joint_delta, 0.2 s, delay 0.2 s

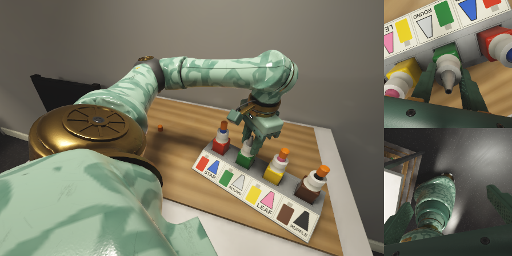R joints 144 70 -113 123 -109 122 -158, 366 -320 267, 0 1 -100, -22 -98 -1, 110. L joints 73 66 -61 120 128 -125 -93, 413 311 123, 0 0 -100, 15 99 0, 35. Torso joints 314. Base. Head 63 42. Camera 113 74 496, 33 66 -67, 89 -45 0

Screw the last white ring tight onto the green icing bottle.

L500501499504497496497514 B500500500
